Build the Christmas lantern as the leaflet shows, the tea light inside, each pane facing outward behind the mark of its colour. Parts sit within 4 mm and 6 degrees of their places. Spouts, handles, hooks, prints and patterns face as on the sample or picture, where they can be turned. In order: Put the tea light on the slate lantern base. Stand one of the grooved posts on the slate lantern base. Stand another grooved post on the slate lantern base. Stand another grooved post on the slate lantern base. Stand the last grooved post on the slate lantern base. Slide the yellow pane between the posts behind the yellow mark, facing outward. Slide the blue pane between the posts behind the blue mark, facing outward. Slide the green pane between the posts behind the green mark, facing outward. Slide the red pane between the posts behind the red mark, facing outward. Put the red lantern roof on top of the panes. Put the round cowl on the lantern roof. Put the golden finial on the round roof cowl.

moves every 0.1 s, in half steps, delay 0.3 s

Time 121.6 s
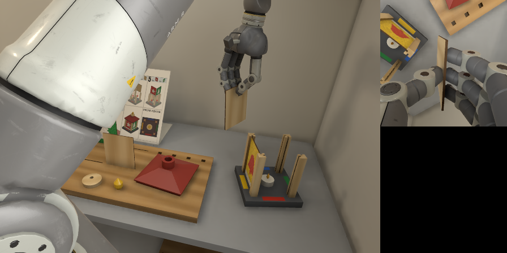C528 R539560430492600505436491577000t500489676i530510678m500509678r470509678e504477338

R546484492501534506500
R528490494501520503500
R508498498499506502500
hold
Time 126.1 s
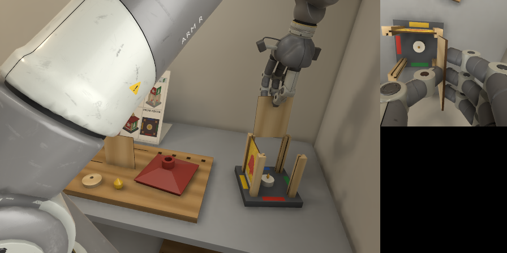C528 R564563418490599511497488599000t500489676i530510678m500509678r470509678e512479333

R506548499
R502556501
R500560500
R498560499
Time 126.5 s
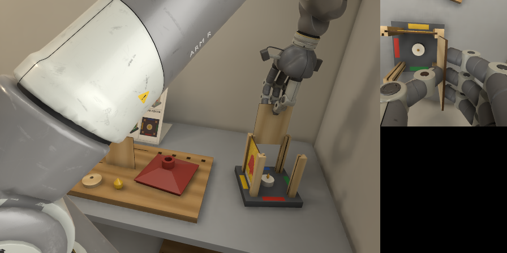C528 R566571418485598511498489599000t500489676i530510678m500509678r470509678e516484334

R500560500
R500558500
R500550500
R500540500
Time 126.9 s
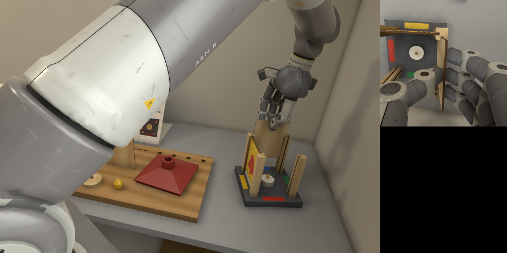C528 R566584419485598511498489599000t500489676i530510678m500509678r470509678e518487336

R498530499
R500518500
R500508500
hold
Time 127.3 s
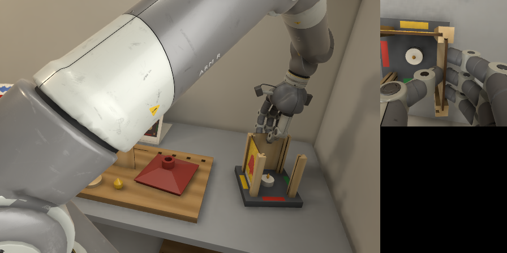C528 R566595419485598511498489599000t500489676i530510678m500509678r470509678e521491337

hold
Rt500512494i500494497m500493497r500493497
R500500500t500500501i500499500m500499500r500499500
Rt500498500i500501500m500501500r500502500
Rt500497500i500503500m500503500r500503500
Rt500497499i500504500m500504500r500504500
Rt500493500i500508500m500508500r500508500
Rt500494500i500506500
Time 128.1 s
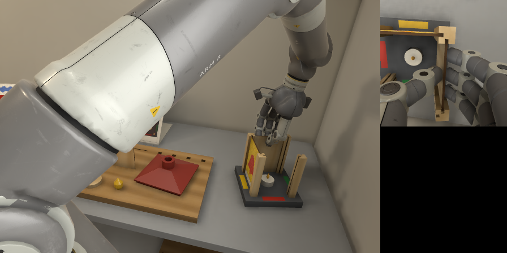C528 R566596419485598511498489599000t500487677i530511678m500510679r470510679e521492337

Ri500504500
R500498500t500498500i500501500m500502500r500502500
R500474500t500497500i500503501m500503500r500503500
R500444500i500503501
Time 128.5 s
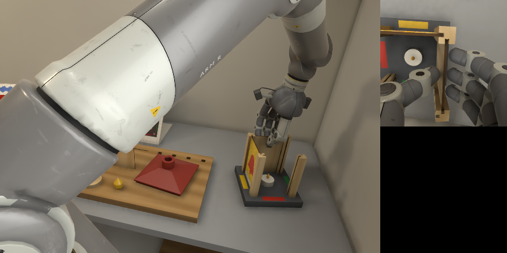C528 R566597419485598511498489599009t500483676i530516678m500515678r470515678e521492337

R493418500i500502500
R484402502
R470400507500502500500
R452408512
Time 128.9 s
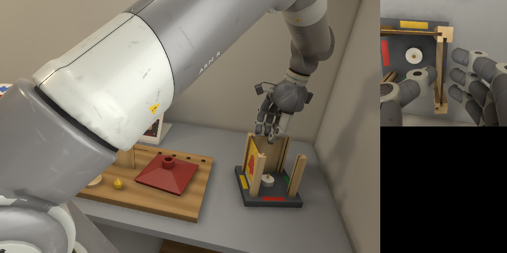C528 R566591419485598511498488599018t500478676i530520678m500520679r470519678e520490337

R430426517497504501500
R412448522497506501500
R403470525500506500500
R397488526500504500500
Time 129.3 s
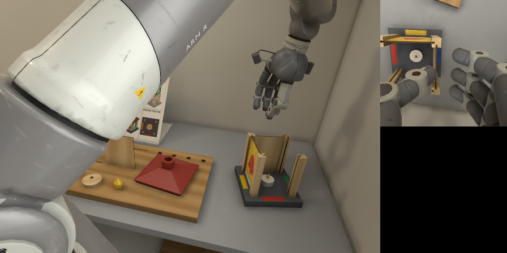C528 R559570420486598512499488599020t500477676i530520678m500521679r470520678e512480334

R396502525499504502500
R396512525499506502500
R396514525500506500500
R396512525500506500500
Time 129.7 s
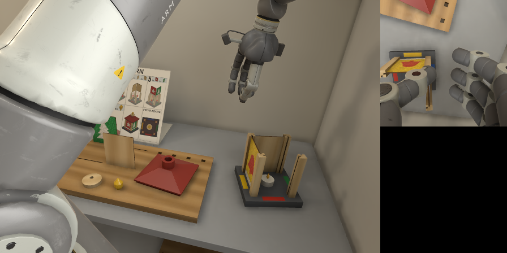C528 R541562425486598512503488599020t500477676i530520678m500521679r470520678e501472333

R396512525500506500500
R396512525500506500500e471494508
R396512525500506500500e472496510
R398512525500504500500e467498514
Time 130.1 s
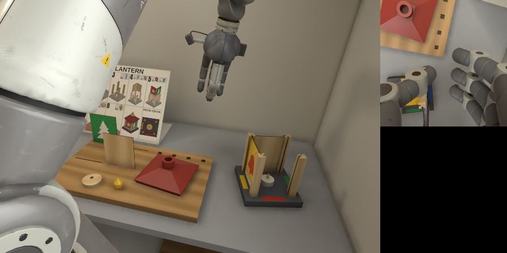C528 R515565431487598512508489599020t500477676i530520678m500521679r470520678e492468334

R396512525502504501500
R396514525500506500500
R396512525500506500500
R396512525502506501500
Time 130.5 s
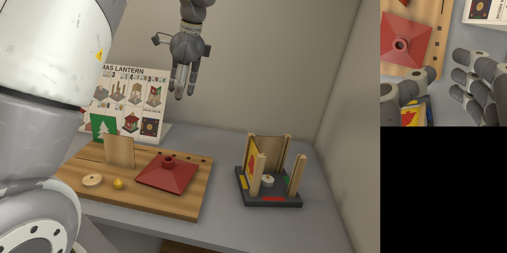C528 R492567437488598512512489599020t500477676i530520678m500521679r470520678e485467336

R396514525502506501500
R397514524500506500500
R397518526500504500500
R397520526500504500500
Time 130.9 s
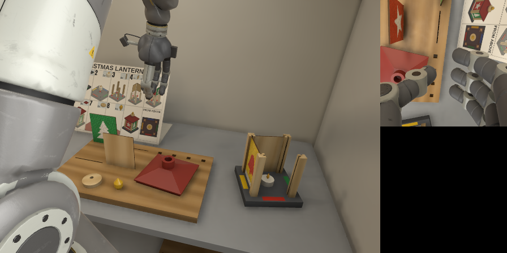C528 R468570443488598513517489598020t500477676i530520678m500521679r470520678e477468341

R399530523502506501500
R405542522502506501500
R421560518
R441574517502502501500
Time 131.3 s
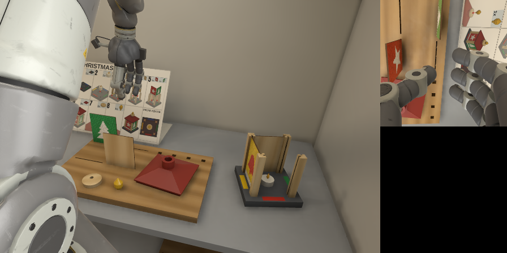C528 R445574448489599513521490597020t500477676i530520678m500521679r470520678e468472348

R466572509502502501500
R487560501
R499548497
R503542499
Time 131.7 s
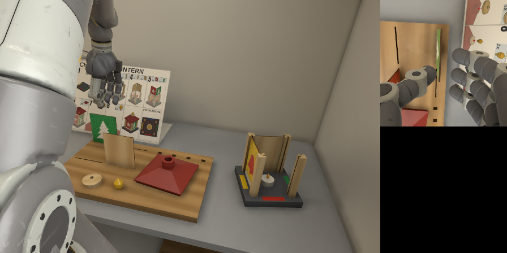C528 R428587453489599513524490597020t500477676i530520678m500521679r470520678e460479357

R502528501
R501512498500500500500
hold
hold
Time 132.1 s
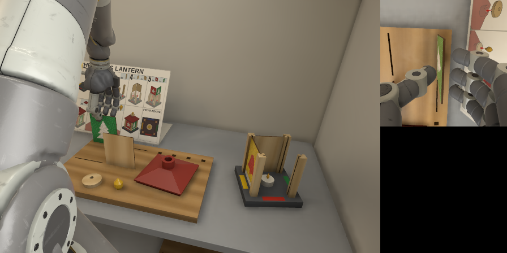C528 R426599453489598514524489596020t500477676i530520678m500521679r470520678e459483361

hold
hold
Rt500506500i500495500m500494500r500494500
R500500500
Rt500506500i500495500m500494500
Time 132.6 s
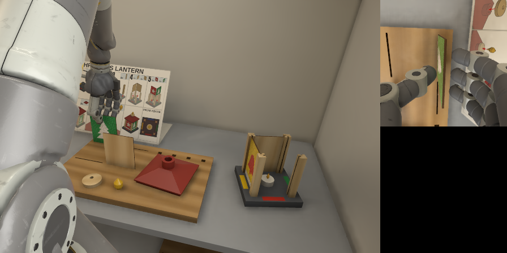C528 R426600453489598514524489596020t500477676i530520678m500521679r470520678e459484361

R500502500t500506499i500495500m500493499r500494499
R500502500t500506500i500495500m500494500r500494500
R500502500t500506500i500495500m500494500
R500502500t500505500i500495500m500495500r500495500
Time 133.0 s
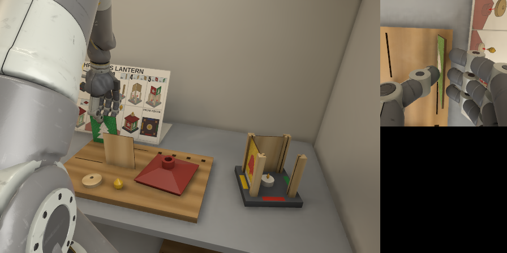C528 R426600453489598514524489596009t500483676i530515678m500515679r470515678e459484361

R500500500t500500499i500495500m500499500r500499500
R500486500t500509496i500496498m500494497r500495498
R500470500t500518491i500492496m500490495r500491496
R503456499t500526487i500490495m500487494r500487494
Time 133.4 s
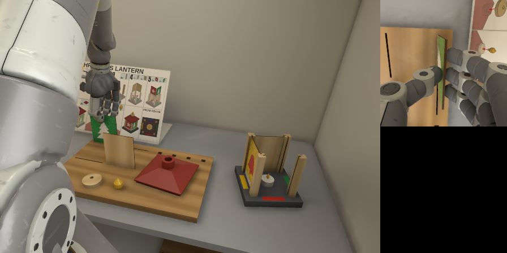C528 R426601453489598514524489596000t500487677i530511678m500510679r470511679e459484361

R507450497500498500500t500524487i500490495
R522436492498492499500i500489495m500487494r500487494
R542424487499486497500
R566430479499478497500
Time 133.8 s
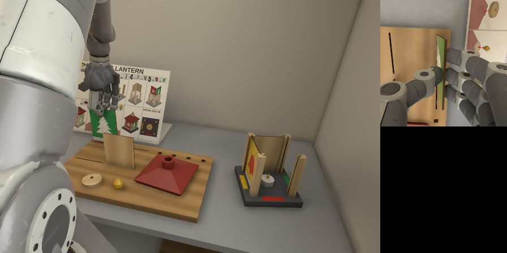C528 R426595453489598514524489596000t500488676i530509678m500509678r470509678e459482359

R580444473497472498500
R592458472497468498500
R596470469498466496500
R599476469498466496500
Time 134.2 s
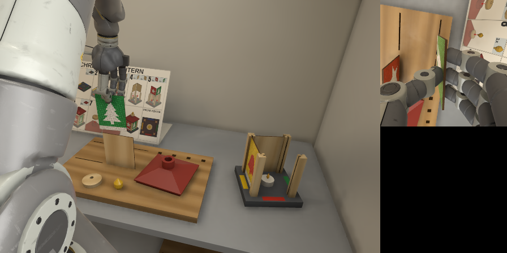C528 R437579449489599512511489599000t500489675i530509678m500509678r470509678e463475352

R599480469497464498500
R599482469497464498500
R599480469498466496500
R599480469498466496500
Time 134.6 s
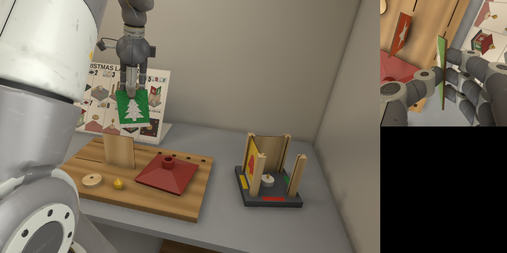C528 R458572443489599508485490598000t500489675i530509678m500509678r470509678e473470345

R599480469497464498500
R599482469497464498500
R598482470498466499500
R599480469497466501500
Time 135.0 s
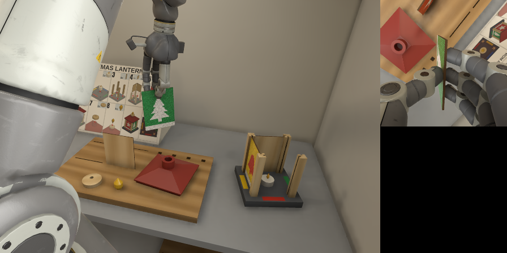C528 R480568435489599504459492591000t500489675i530509678m500509678r470509678e482468340

R599480469497464501500
R599482469498464499500
R596482469498466499500
R599482469497466501500
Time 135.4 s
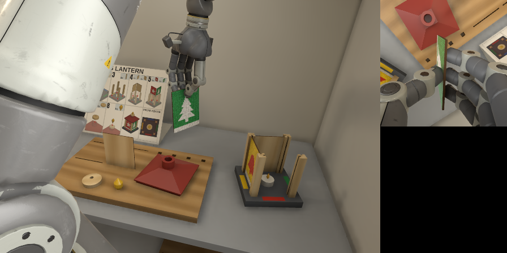C528 R502564428488599500436493577000t500489675i530509678m500509678r470509678e490468336

R599482469497464501500
R599480469497464501500
R597480468497464501500
R599482469497466501500
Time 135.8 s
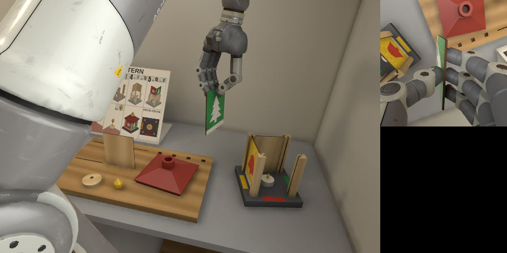C528 R524560421489599496418493557000t500489675i530509678m500509678r470509678e498471333

R599484469498466503500
R599482469498464503500
R598484470498464503500
R592490472498466503500
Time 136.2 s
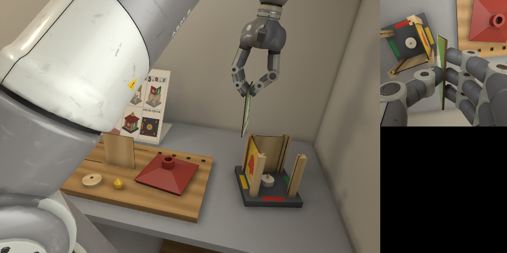C528 R546555414489599491406493533000t500489675i530509678m500509678r470509678e507476333

R584496473499470502500
R557508482499480502500
R530520491498490499500
R511516498498496499500
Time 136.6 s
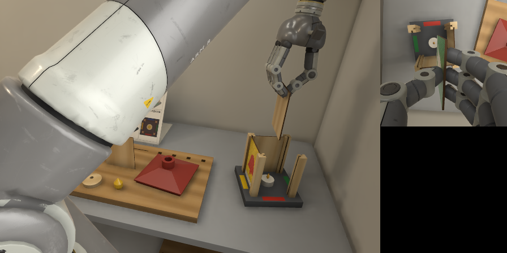C528 R567552407489599487401489508000t500489675i530509678m500509678r470509678e516485336

hold
hold
hold
R511504498503498499500
